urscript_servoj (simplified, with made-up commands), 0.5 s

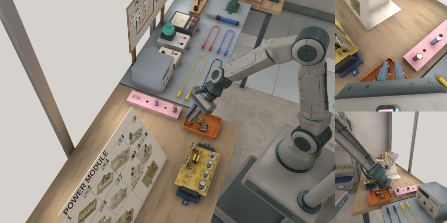R joints 8 20 19 125 58 30 67, 490 189 57, 18 56 -81, 95 -30 1, 17. Torso joints 386. Camera 115 844 1140, 35 -46 -82, -76 -65 5
servoj([0.1355, 0.3568, 0.3390, 2.1895, 1.0104, 0.5246, 1.1635])
rq_move(216)
set_torso([0.386])

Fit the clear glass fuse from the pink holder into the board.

servoj([0.0196, 0.3566, 0.2955, 2.0756, 1.1074, 0.3229, 1.4644])
